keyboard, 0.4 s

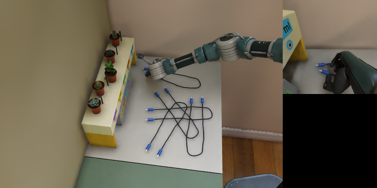R -16 1099 1006, -42 87 26, 53 0 85, 13, tips 17 27 106, 18 67 108, 6 43 74, -10 40 67, -21 39 59. Base. Camera 1134, -4 79 61, 100 5 0

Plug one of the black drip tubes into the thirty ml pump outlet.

> a6 f24 w10 q2 x1
